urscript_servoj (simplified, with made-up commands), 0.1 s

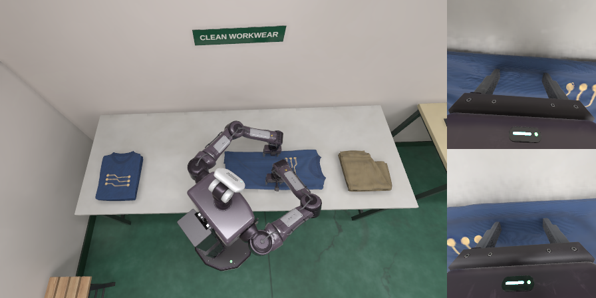R joints 87 10 -114 84 -66 -1 115, 457 -11 28, 0 0 -100, -77 64 0, 84. L joints 88 15 -120 59 -62 14 8, 588 146 28, 0 0 -100, 77 -64 0, 85. Torso joints 756. Base. Camera -60 -211 1554, 25 36 -90, 77 -64 -4
right: servoj([1.5129, 0.1690, -1.9821, 1.4688, -1.1468, -0.0210, 2.0052])
right: rq_move(61)
left: servoj([1.5404, 0.2662, -2.1016, 1.0353, -1.0778, 0.2383, 0.1398])
left: rq_move(58)
set_torso([0.756])
set_base([0.000, 0.000, 0.0000])

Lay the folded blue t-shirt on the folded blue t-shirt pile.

right: servoj([1.5097, 0.1691, -1.9840, 1.4657, -1.1441, -0.0226, 2.0026])
left: servoj([1.5357, 0.2627, -2.1033, 1.0270, -1.0750, 0.2394, 0.1371])
set_base([0.000, 0.000, 0.0002])
